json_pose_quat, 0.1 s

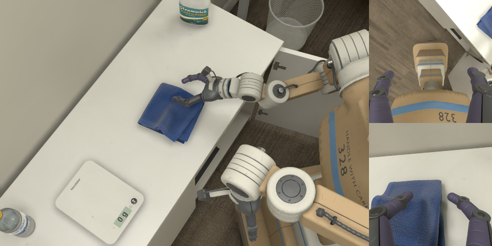R 419 -441 786, 79 -38 -48, -53 -81 -24, 60, tips 0 -39 146, 0 38 146. L 361 -8 1111, -7 0 -100, 0 -100 0, 126, tips 0 75 146, 0 -74 147. Camera 490 146 1996, -5 -37 -93, -98 20 -3
{"right": {"position": [0.419, -0.441, 0.786], "rotation": [0.044, 0.805, -0.302, 0.509], "gripper": 0.060, "thumb": [0.000, -0.039, 0.146], "index": [0.000, 0.038, 0.146]}, "left": {"position": [0.361, -0.008, 1.111], "rotation": [0.001, -0.999, 0.000, 0.034], "gripper": 0.126, "thumb": [0.000, 0.075, 0.146], "index": [0.000, -0.074, 0.147]}}

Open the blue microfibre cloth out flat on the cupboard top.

{"right": {"position": [0.416, -0.441, 0.800], "rotation": [0.013, 0.825, -0.227, 0.517], "index": [0.000, 0.039, 0.147]}}
